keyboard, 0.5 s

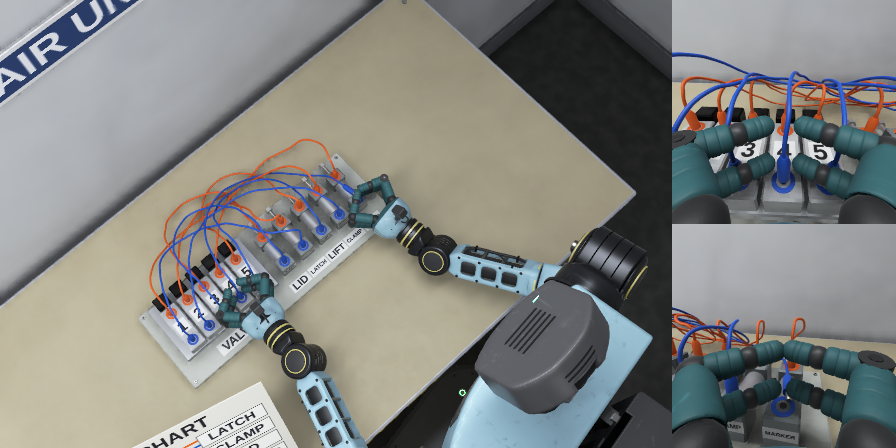R -38 1612 634, -78 -10 62, 63 -3 78, 0, tips 19 -6 108, 19 7 109, -19 9 108, -19 -10 108. L -278 1615 433, -67 18 72, 73 0 69, 14, tips 19 15 109, 19 -15 109, -19 -15 109, -19 15 109. Base. Camera 1703, -4 94 33, 100 4 0

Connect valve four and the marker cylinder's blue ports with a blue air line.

L> x13 thumb 0 -7 0 index 0 7 0 middle 0 4 0 ring 0 -5 0
